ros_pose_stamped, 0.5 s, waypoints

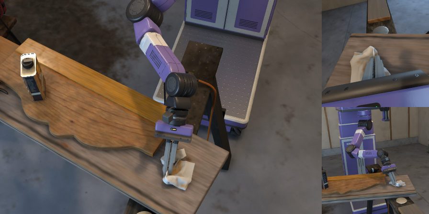R 1034 26 816, 74 8 -67, 10 -99 0, 3. Camera 1563 174 1959, -54 -17 -83, -30 95 0
pose: {position: {x: 1.0335, y: 0.0263, z: 0.8164}, orientation: {x: -0.913, y: -0.048, z: -0.405, w: 0.022}}
gripper: {position: 0.0032}

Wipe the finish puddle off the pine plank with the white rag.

pose: {position: {x: 1.0431, y: 0.0599, z: 0.8140}, orientation: {x: -0.914, y: -0.047, z: -0.402, w: 0.020}}
gripper: {position: 0.0050}
